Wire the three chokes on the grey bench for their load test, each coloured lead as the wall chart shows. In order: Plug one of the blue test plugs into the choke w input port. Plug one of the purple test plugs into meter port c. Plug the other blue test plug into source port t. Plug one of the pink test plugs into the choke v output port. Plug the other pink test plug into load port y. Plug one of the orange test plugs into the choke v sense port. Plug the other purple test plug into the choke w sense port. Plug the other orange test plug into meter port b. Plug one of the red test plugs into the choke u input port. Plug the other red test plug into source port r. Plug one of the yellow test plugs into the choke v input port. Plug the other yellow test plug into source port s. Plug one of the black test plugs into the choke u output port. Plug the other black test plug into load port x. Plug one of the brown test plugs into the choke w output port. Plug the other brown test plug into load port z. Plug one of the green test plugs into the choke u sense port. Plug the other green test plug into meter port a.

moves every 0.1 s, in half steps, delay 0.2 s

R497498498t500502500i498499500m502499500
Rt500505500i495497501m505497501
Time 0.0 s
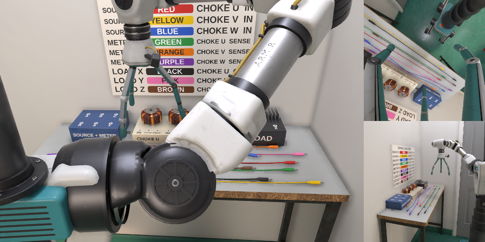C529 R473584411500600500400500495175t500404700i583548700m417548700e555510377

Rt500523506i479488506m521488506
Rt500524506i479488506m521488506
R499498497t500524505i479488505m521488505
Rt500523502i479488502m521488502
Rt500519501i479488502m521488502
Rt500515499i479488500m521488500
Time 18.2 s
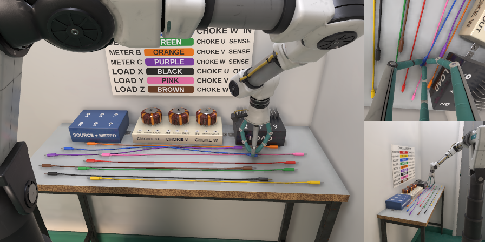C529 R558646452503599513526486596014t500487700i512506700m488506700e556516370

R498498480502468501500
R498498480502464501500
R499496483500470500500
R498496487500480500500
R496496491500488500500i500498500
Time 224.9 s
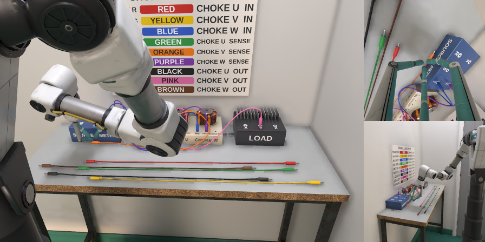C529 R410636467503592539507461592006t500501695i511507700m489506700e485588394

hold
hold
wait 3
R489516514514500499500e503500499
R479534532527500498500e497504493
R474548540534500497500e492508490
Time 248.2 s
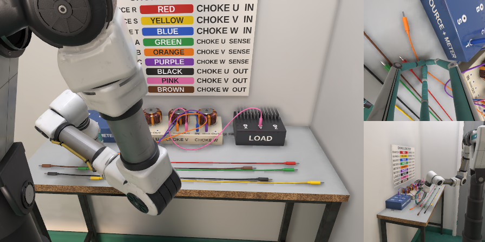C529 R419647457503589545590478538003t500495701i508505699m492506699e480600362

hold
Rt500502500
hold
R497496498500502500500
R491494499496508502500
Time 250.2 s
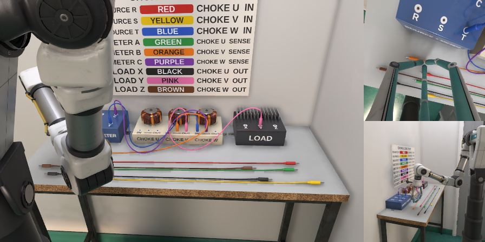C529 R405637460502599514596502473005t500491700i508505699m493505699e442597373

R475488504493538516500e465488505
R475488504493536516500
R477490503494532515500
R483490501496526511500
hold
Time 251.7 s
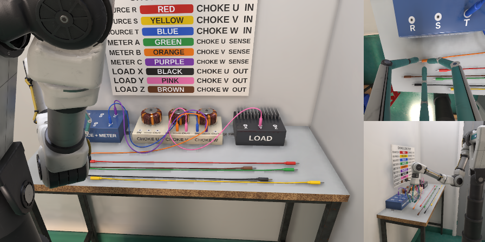C529 R397634462489599508578514439026t500473699i514508699m487508699e430593374

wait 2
R500498496500492500500
R503498495500482500500
R507498492500470500500
R510498492500462500500
R511498490500458500500
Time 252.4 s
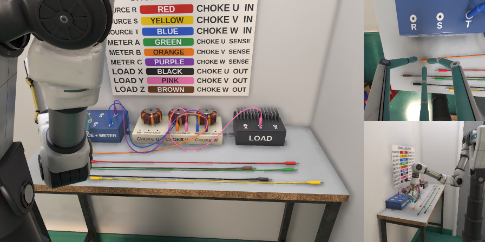C529 R398634461489599507583513446027t500471699i514508699m487508699e431593374

R511498490502456501500e538508514
R512498488500454500500e542508516
R512498488500454500500
R511496490500454500500
R511498490500458500500
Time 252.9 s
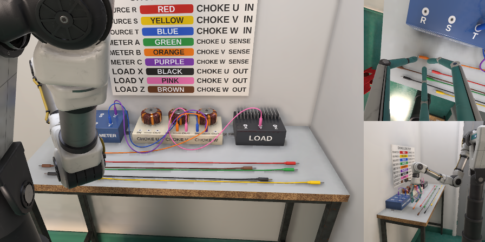C529 R400634459487599504596513474027t500471699i514508699m487508699e437595376

R508498491500462500500
R508498491500468500500
hold
hold
R499498497500498500500
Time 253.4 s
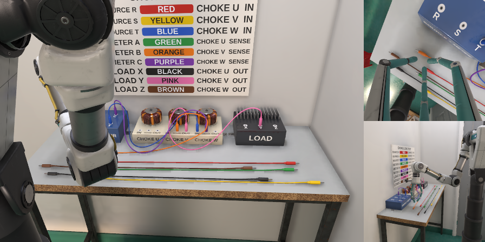C529 R403634457487599500599513504027t500471699i514508699m487508699e444596379

hold
hold
R486520503500500496500
R475542511501500491500
R468560514500500488500
R472560511500502488500e494492515
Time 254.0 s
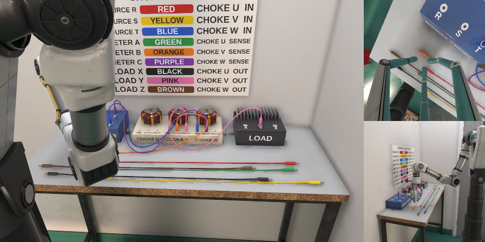C529 R402636458488599500599512505027t500471699i514508699m487508699e444595379

R483548506
R492534502
R497522498503500499500
R499512497
R499506497
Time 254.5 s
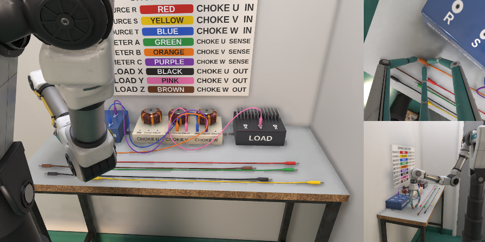C529 R398647460494600499600506504027t500471699i514508699m487508699e443594381

Rt500500501
hold
Rt500501501
hold
Rt500502500i498499500m502499500
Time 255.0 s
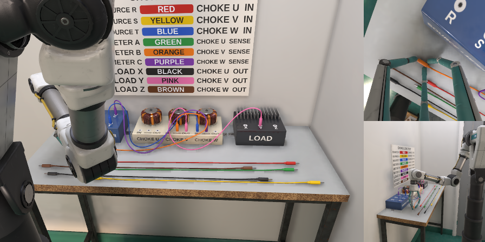C529 R398648460493600500600507504028t500470700i514508699m487508699e443594380

Rt500503499i496498500m504498500
hold
Rt500503499
hold
Ri498499500
hold
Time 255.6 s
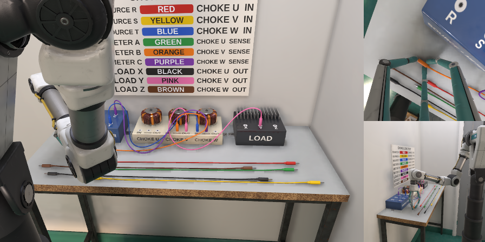C529 R398648460493600500600507504022t500471699i511506700m490506699e443595380

Rt500502500
Ri498498499
Rt500501501i497498499m501499500
hold
Ri497498499m502498500
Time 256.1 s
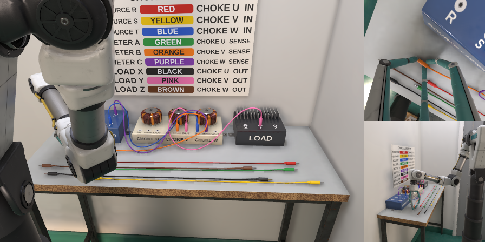C529 R398648460493600500600507504022t500472699i510505700m490506700e443595380

Rt500500501i497499499m503499500
Rm504499499
Ri498500499
R502504497498500503500
R505502496499500513500
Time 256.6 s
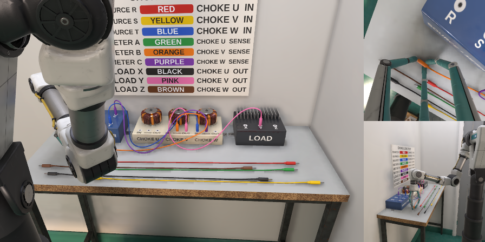C529 R398648460493600500600507504021t500471700i509505700m490505700e443595380

R508502498498500522500
R508500498498500527500
R508500498499500530500t500501498i500501500m499501500
R507498497499500530500t500500499i500501501m498502501
R505498499500500528500m497503500
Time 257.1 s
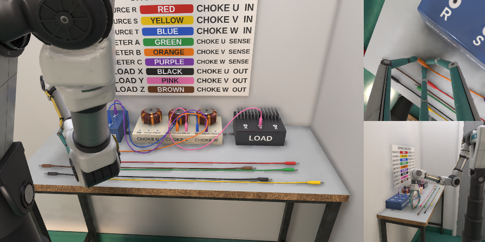C529 R398648460478597499597522504020t500471700i510505699m491505699e446596377

R504498498500500519500i499501502m498503501
Ri499501501
Rm501501501
Ri500501499m503500500
R498498499i500500498m504498499
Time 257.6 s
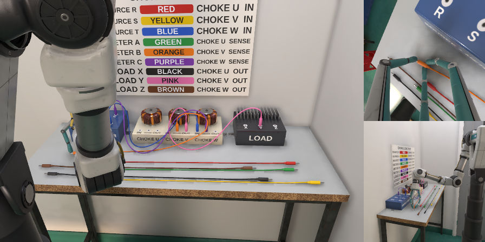C529 R399647460465594499594535504023t500471700i509506701m489507700e448598374

R499498497499500506500
R501498498498500515500i500498499m501498499
R504498498498500522500i499498500
R507498497500500528500i499498501
R508498498499500530500i498499501
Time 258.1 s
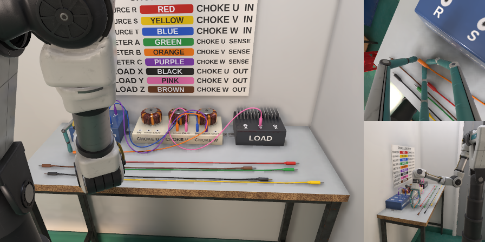C529 R398647460460592498592540504021t500471700i510505699m491505699e449598374

R507498500499500530500i497500501
R505500499499500530500m501501500
R505500499499500530500i497501499m501502501
R505500499499500530500i498501498m501503501
R505500499499500530500i499502497
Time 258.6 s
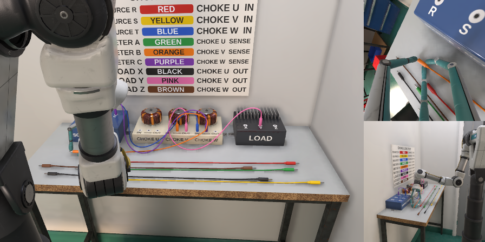C529 R399647460441581497581559503021t500471700i509505701m490505699e452599371

R505502499499500530500i501501497m502500499
R505502499500500528500i503500498m502498499
R503500499500500519500i502499501m501498499
R501498498501500510500m499498500
Ri499499502m499499500
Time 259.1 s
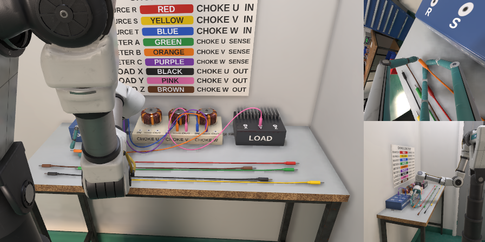C529 R399647460425566497566575503021t500471700i510506697m492507700e454599370

hold
hold
Rt500512500i498499500m502499500
hold
Rt500513500
